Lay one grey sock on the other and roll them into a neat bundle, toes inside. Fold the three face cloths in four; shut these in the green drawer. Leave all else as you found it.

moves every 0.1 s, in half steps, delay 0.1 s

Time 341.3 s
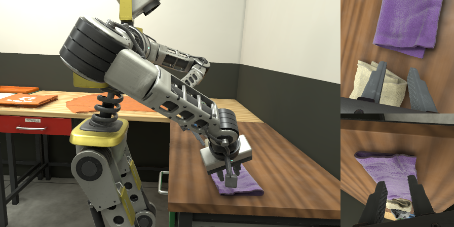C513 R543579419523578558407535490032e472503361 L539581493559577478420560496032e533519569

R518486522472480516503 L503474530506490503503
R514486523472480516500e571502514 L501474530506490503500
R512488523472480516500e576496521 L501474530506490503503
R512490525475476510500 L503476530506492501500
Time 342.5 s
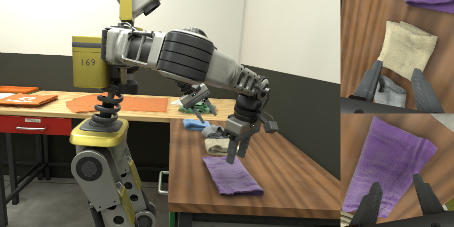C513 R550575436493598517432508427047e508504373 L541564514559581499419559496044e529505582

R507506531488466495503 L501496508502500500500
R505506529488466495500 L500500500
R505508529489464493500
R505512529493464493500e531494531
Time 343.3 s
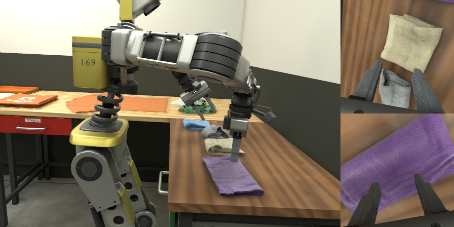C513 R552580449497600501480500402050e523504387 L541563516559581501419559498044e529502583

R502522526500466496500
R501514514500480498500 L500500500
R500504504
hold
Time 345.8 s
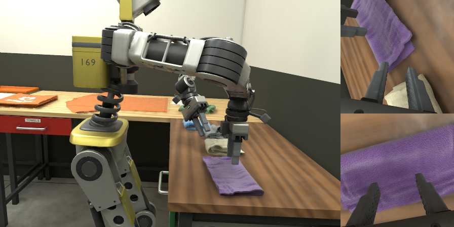C513 R552583454500600500503500400053e526506391 L535576495535571440461570560027e523503591

L492538475496530498500
L494538475498530498497
L494538473498528496500
L497536472496524498500
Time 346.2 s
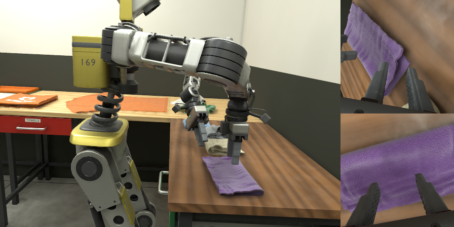C513 R552583454500600500503500400053e526506391 L534584489521569431478572566024e527506586

L499534470498514500500
L503530470
L505518470
L504506472
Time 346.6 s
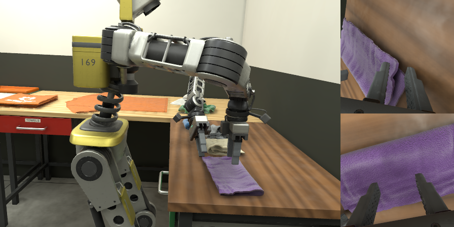C513 R552583454500600500503500400053e526506391 L533592482514568428487573567024e530511580

L504502476
L504500480500500500490
L501502490
L500504500500500500486
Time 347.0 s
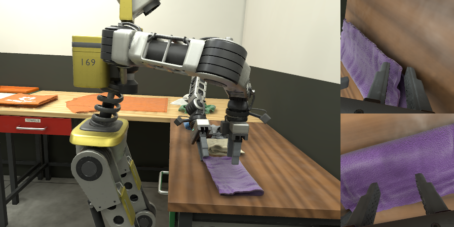C513 R552583454500600500503500400053e526506391 L534593477514568428486573567014e532513575

L499504506
L499504506
hold
L500500502
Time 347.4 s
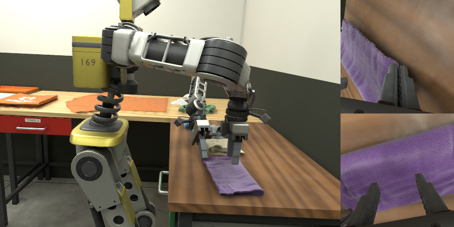C513 R552583454500600500503500400053e526506391 L534594477514568428487573567003e531514575

hold
hold
hold
L500490502
L502480504500498500500
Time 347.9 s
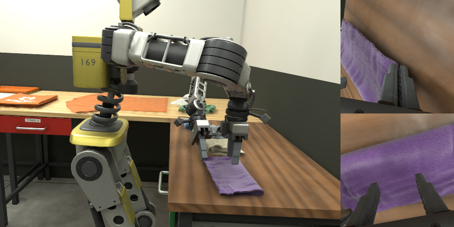C513 R552583454500600500503500400053e526506391 L534593478514568428487573567003e531514575

L503474508504494500500
L507472513508488501500
L509480517510486503500
L510492521508488503500
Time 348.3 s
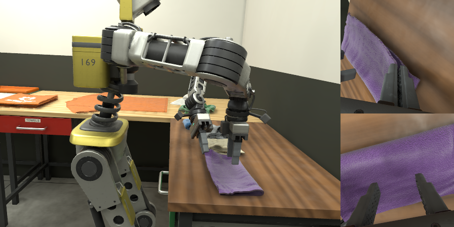C513 R552583454500600500503500400053e526506391 L535588480518571432482570569003e532508576

L512504521504492500500
L513514517502496500500
L509518511
L504516504
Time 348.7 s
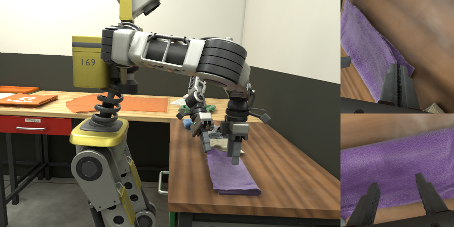C513 R552583454500600500503500400053e526506391 L538589484521573435478568570003e532505577

L502514502
L500512500
L500508500
hold
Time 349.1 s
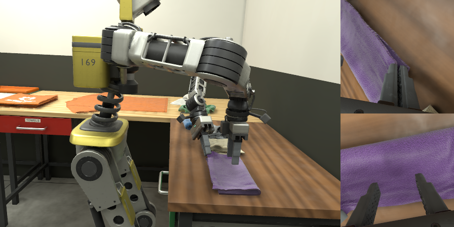C513 R552583454500600500503500400053e526506391 L538592484521573435478568570003e531508577

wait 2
L500498500
L501496494
L503494490
L503496488
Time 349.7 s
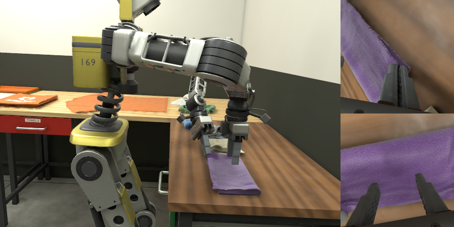C513 R552583454500600500503500400053e526506391 L538592483521573435478568570003e531508577

L501500490
L501504492
L501504492
hold
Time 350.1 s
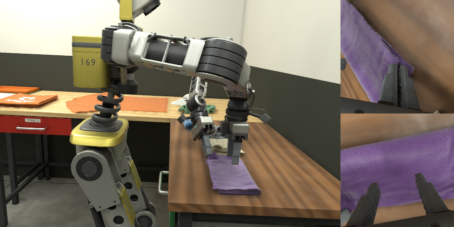C513 R552583454500600500503500400053e526506391 L539592481521573435478568570003e532508575

hold
hold
L497500508
L497500514
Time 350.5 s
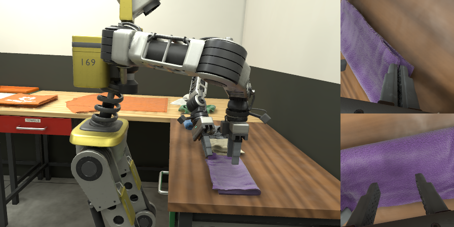C513 R552583454500600500503500400053e526506391 L539592481521573435478568570003e533508574

L497502514
L497502510500500500510
hold
L502498500500500500511
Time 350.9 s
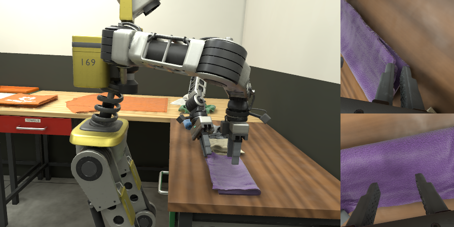C513 R552583454500600500503500400053e526506391 L538592484521573435478568570013e531509577

L502494498
L500492500
L493486513
L490480527500498502505
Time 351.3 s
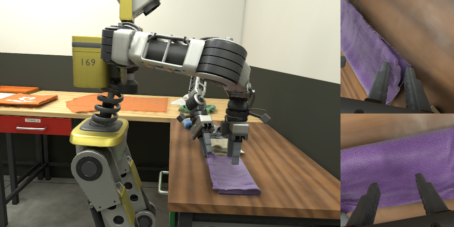C513 R552583454500600500503500400053e526506391 L538591484521573435478568570022e532508577

L493472532502486502500
L499466528504474504500
L502464526504468504500
L503464528504466504504e490482517
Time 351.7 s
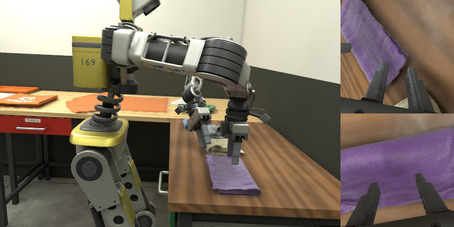C513 R552583454500600500503500400053e526506391 L537584490527575439467567567027e529504583

L503468528503466506500
L505472529503466506500
L506476527503466506500
L508480527505466507504
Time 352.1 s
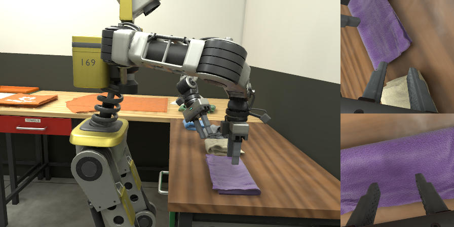C513 R552583454500600500503500400053e526506391 L538577497539577450448563558031e527500587

L509482529505468507500
L509484529503468506500
L507484529503466506500
L506484527505466507504
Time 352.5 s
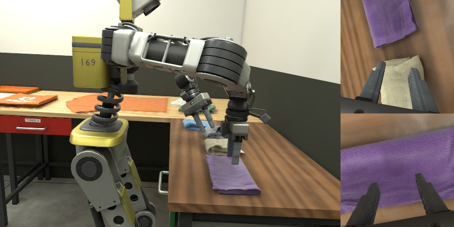C513 R552583454500600500503500400053e526506391 L539573503546581463432558544035e526499588

L508484527505468507500
L507484529506468505500
L507484529504466504500e505482492
L505484529503466506504e503486492
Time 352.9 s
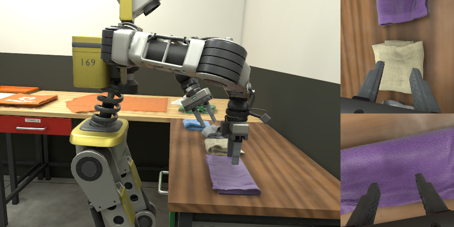C513 R552583454500600500503500400053e526506391 L541569510549584479420554527039e526497587

R500502500 L505484529505466507500e502490496
L505484531505466507500e502488496
L505482529503468506500
L506484527503470506500
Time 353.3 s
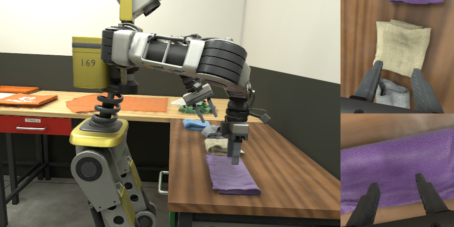C513 R553583454500600500503500400053e526507391 L542566516549587494413549507043e527494586

L503492516504480504500
L502498504502494500503
hold
hold
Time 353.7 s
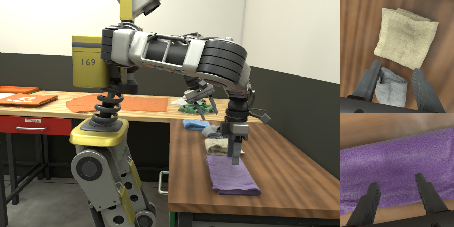C513 R552584454500600500503500400053e526506391 L543564519547588501412547498046e527492586

hold
hold
R498524502500506500500
R495548506500512500500
R496548504500510500500 L500500500
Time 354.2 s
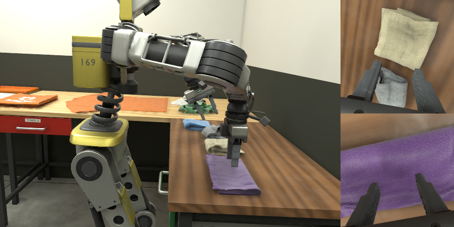C513 R552587455500600500500500400053e526507391 L543564519547588501412547498046e527492586

R498534502
R500524500
R498516500
R500508500
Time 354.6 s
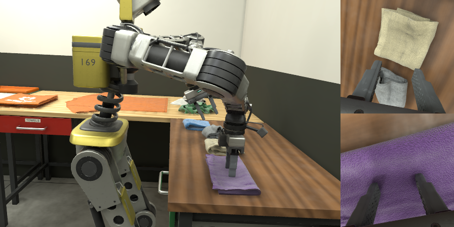C513 R552594455500600500497500400053e527512393 L543564519547588501412547498046e527492586

R500504500
R500504500
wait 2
R500502500500500500493
hold
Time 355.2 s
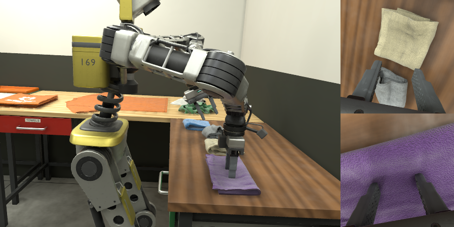C513 R552595455500600500497500400053e527513393 L543564519547588501412547498046e527492586

hold
hold
R500502500500500500493
hold
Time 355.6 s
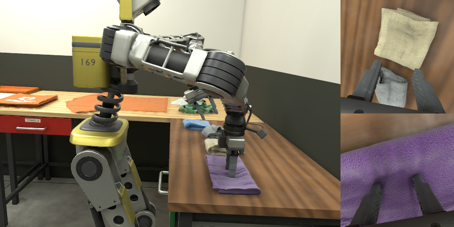C513 R552595455500600500497500400039e527513393 L543564519547588501412547498046e527492586

R500502500500500500493
hold
R500502500500500500494
hold
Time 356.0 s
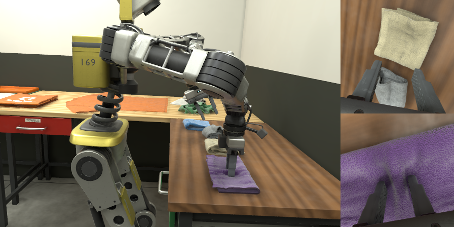C513 R552595455500600500497500400026e527513393 L543564519547588501412547498046e527492586

R500502498500500500492
hold
hold
R500502500500500500493
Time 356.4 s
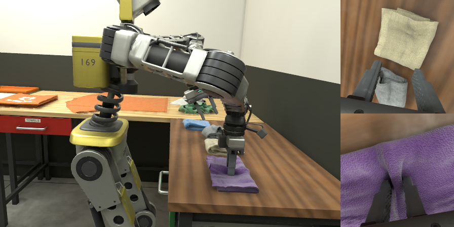C513 R552595455500600500497500400019e527513393 L542564519547588501412547498046e527492586

hold
R498504500500500500494
hold
R498504498
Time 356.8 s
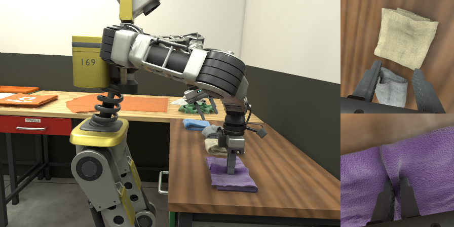C513 R552595455501600500497500400010e527513393 L542564519547588501412547498046e527492586

R498504498500500502495
R500504498500500502495
hold
hold
